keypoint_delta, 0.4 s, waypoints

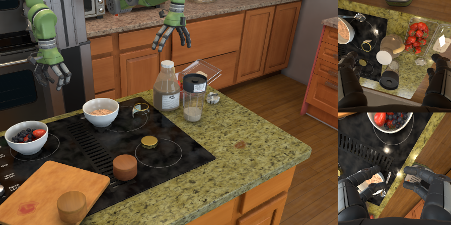R -411 608 1167, 5 99 -10, -88 9 47, 47, tips 18 -37 138, 18 26 131, -18 26 131, -18 -26 131. L 27 528 1392, -9 99 -12, 71 15 69, 126, tips 18 86 138, 18 -86 139, -18 -86 139, -18 86 139. Camera 779, 2 52 85, 100 -3 0

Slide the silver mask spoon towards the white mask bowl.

R510529509470504507516499504t500515493i500493500m500493500r500507500 L499500499543490390459511613t500500500i500499500m500499500r500501500
